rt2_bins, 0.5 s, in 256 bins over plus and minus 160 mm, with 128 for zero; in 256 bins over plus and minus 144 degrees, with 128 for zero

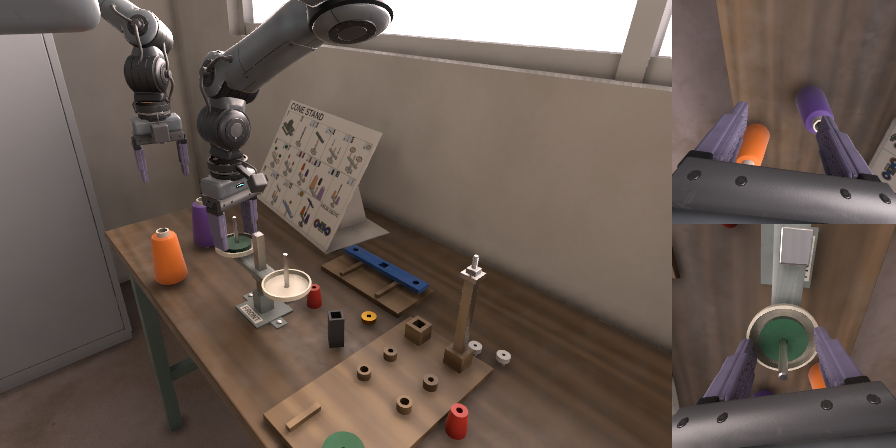R 282 98 129, 0 0 -100, -95 -30 0, 64. L 243 360 184, -1 0 -100, 99 -13 0, 76. Base. Camera -9 -592 528, 54 70 -46, 80 -61 1

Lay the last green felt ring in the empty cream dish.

0 124 103 177 128 128 128 80 128 128 128 128 128 128 50 128 128 128
